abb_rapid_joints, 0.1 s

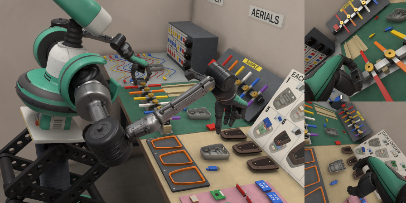R joints 132 109 -91 106 104 -84 -24, 397 -498 173, 0 0 -100, 91 41 0, 50, tips 15 14 125, 24 79 125, 7 80 125, -10 41 66, -21 40 59. L joints 118 77 -104 137 62 -62 56, 461 188 62, 1 -2 -100, -98 22 -2, 34, tips 15 -20 124, 23 -68 125, 7 -69 124, -10 -43 56, -22 -42 51. Torso joints 164. Base. Camera -245 -1181 670, 45 79 -42, 88 -48 4
T_ROB_R: MoveAbsJ [131.5,108.5,-91.4,105.7,104.3,-83.6,-24.4], vmax, fine, tool0;
T_ROB_R: g_MoveTo 50.2;
T_ROB_R: Set_thumb [14.6,14.2,124.6];
T_ROB_R: Set_index [23.6,79.1,125.3];
T_ROB_R: Set_middle [6.6,79.8,125.4];
T_ROB_R: Set_ring [-10.3,40.6,65.6];
T_ROB_R: Set_little [-21.1,39.5,59.2];
T_ROB_L: MoveAbsJ [117.6,76.7,-104.4,136.8,62.2,-62.0,55.6], vmax, fine, tool0;
T_ROB_L: g_MoveTo 33.7;
T_ROB_L: Set_thumb [14.7,-19.9,124.2];
T_ROB_L: Set_index [23.1,-68.5,124.9];
T_ROB_L: Set_middle [6.7,-68.8,124.5];
T_ROB_L: Set_ring [-9.9,-43.2,55.9];
T_ROB_L: Set_little [-22.0,-42.2,50.8];
Set_torso [163.5];
Set_base [0.0,0.0,0.0];

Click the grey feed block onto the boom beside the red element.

T_ROB_R: MoveAbsJ [131.3,107.8,-91.4,105.9,104.2,-83.2,-23.5], vmax, fine, tool0;
T_ROB_R: g_MoveTo 52.8;
T_ROB_R: Set_thumb [14.6,11.1,124.6];
T_ROB_R: Set_index [23.6,82.1,125.4];
T_ROB_R: Set_middle [6.6,82.3,125.4];
T_ROB_R: Set_ring [-10.4,40.6,65.1];
T_ROB_R: Set_little [-21.4,39.5,58.5];
T_ROB_L: MoveAbsJ [117.0,76.6,-105.0,136.5,61.5,-61.6,55.7], vmax, fine, tool0;
T_ROB_L: g_MoveTo 19.3;
T_ROB_L: Set_thumb [16.8,-44.8,117.7];
T_ROB_L: Set_index [22.2,-57.4,122.4];
T_ROB_L: Set_middle [5.8,-57.6,120.9];
T_ROB_L: Set_ring [-10.0,-43.4,55.8];
T_ROB_L: Set_little [-21.6,-42.2,50.7];
Set_torso [162.7];
Set_base [0.0,0.1,0.0];
